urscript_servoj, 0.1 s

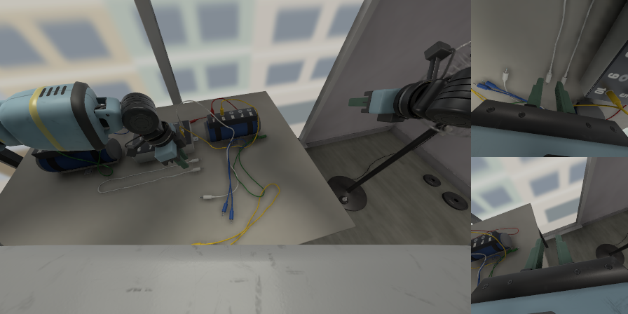R joints 146 75 -118 125 50 -51 -118, 564 -344 1042, 81 7 -59, 8 -100 1, 25. L joints 120 46 -106 111 90 -65 -12, 481 170 873, 5 -21 -98, 97 24 0, 25. Torso joints 408. Base. Head 0 54. Camera 186 0 1304, 59 0 -81, 0 -100 0
servoj([2.5420, 1.3025, -2.0650, 2.1787, 0.8776, -0.8900, -2.0653]) # right
rq_move(198) # right
servoj([2.0940, 0.7995, -1.8443, 1.9317, 1.5733, -1.1310, -0.2074]) # left
rq_move(198) # left
set_torso([0.408])
set_base([0.000, 0.000, 0.0000])
set_head([-0.0009, 0.9442])

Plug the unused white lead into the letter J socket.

servoj([2.0934, 0.7963, -1.8437, 1.9292, 1.5718, -1.1305, -0.1988]) # left
set_base([0.000, 0.000, 0.0002])
